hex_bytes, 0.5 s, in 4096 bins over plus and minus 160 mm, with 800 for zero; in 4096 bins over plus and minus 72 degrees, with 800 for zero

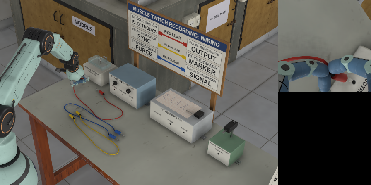R -320 1271 1835, 8 89 45, 59 -40 70, 1, tips 0 -2 133, 12 8 133, -9 5 131. Base. Camera 1308, 0 59 81, 100 -1 0

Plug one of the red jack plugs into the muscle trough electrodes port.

7988928798028027FBFFF800800800800800800800800800800800800
